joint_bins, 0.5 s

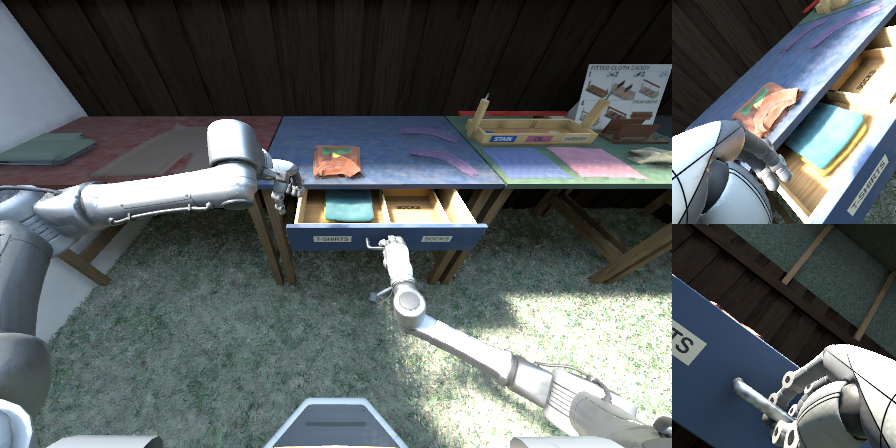R joints 14 37 -55 101 -62 -55 103, 611 -168 704, 77 0 -64, 64 -1 77, 0, tips 19 51 131, 30 58 133, 6 57 133, -11 62 130. L joints 64 58 -59 130 50 -78 65, 606 122 917, 3 -1 -100, -94 34 -3, 59, tips 12 -13 134, 25 -88 135, 7 -89 135, -11 -89 132. Torso joints 601. Base. Head 0 45. Camera 138 -1 1302, 70 0 -71, 0 -100 0

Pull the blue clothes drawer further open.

111 134 122 148 116 117 126 0 128 129 127 128 128 128 128 126 127 128 128 128 128 128 128 128 128 128 128 145 128 128 128 128 128 128 128 128 128 128 128 128 129 128 128 128 128 128
